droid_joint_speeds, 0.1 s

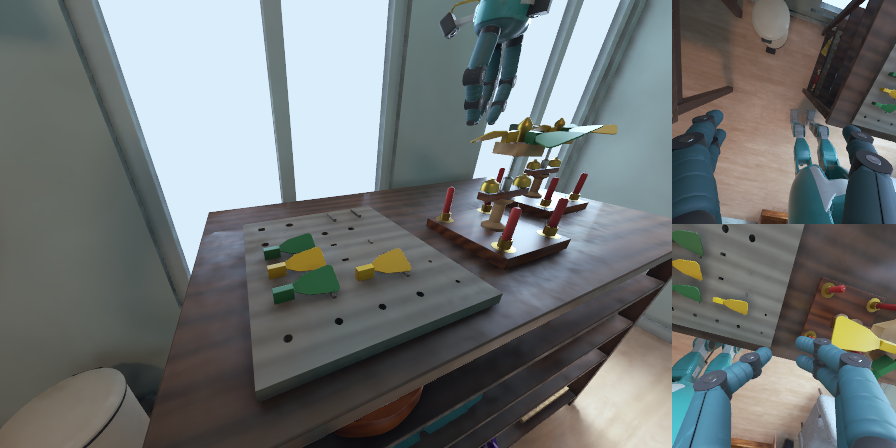R joints 97 108 -77 112 108 -92 110, 364 -439 261, 0 -2 -100, 11 -99 2, 26, tips 0 -22 145, 12 21 147, -12 21 147. L joints 101 66 -53 90 -77 115 -38, 472 244 358, 0 0 -100, 0 -100 0, 126, tips 0 75 145, 12 -74 147, -12 -74 147. Torso joints 469. Base. Head -35 25. Camera 183 -53 252, 74 -52 -42, -57 -82 0

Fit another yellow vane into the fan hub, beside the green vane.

[-0.02, -0.41, 0.14, 0.28, -0.01, 0.10, -0.75, 0.79, 0.000, 0.000, 0.000, 0.000, 0.000, 0.000, 0.000, 0.000, 0.000, 0.00, 0.00, 0.00, 0.00, 0.00, 0.00, 0.00, 0.00, 0.000, 0.000, 0.000, 0.000, 0.000, 0.000, 0.000, 0.000, 0.000, 0.000, 0.000, 0.000, 0.00, 0.00, 0.00]
